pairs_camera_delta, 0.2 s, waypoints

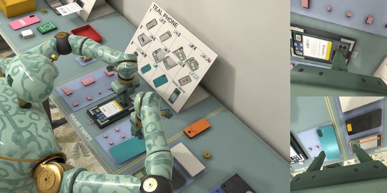R -12 163 1268, -10 67 73, 56 65 -52, 87. L -88 17 1487, -10 67 73, 78 -40 48, 0. Base. Camera 1145, 10 -67 -74

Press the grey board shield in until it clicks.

R: position x=+0 y=+0 z=+0 rotation rx=+0.0 ry=+0.0 rz=-0.1 | L: position x=+0 y=+1 z=+0 rotation rx=-0.1 ry=+0.1 rz=-0.1 | base forward=+0 left=+0 turn_left=+0.0
